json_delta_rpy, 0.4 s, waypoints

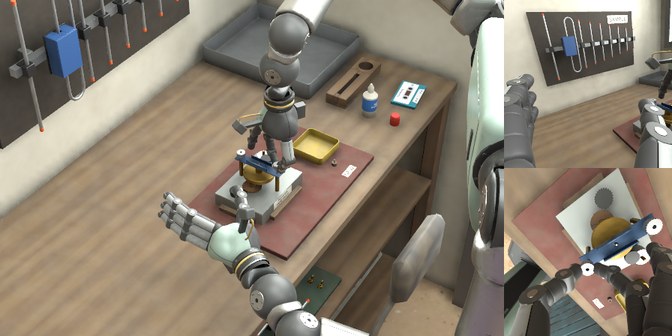R 483 -173 124, 0 0 -100, 60 -80 0, 11, tips 0 -16 145, 23 78 145, 0 13 147, -23 87 141. L 577 72 224, 66 -74 14, -70 -67 -24, 126, tips 0 76 145, 23 -74 147, 0 -74 147, -23 -74 147. Base. Camera 278 1133 1249, 15 -74 -65, -98 -18 -1

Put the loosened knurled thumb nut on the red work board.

{"right": {"position": {"x": -1.8, "y": 0.7, "z": 19.7}, "rotation": {"roll": 0.0, "pitch": 0.1, "yaw": -17.8}, "grip": 0.00, "thumb": {"thumb_x": 0.0, "thumb_y": 12.5, "thumb_z": -4.9}, "middle": {"middle_x": 0.0, "middle_y": -20.2, "middle_z": -9.3}, "ring": {"ring_x": 0.0, "ring_y": -0.1, "ring_z": 0.1}}, "left": {"position": {"x": 0.1, "y": -0.2, "z": 0.0}}, "base": {"forward": -0.1, "left": 0.0, "turn_left": 0.0}}
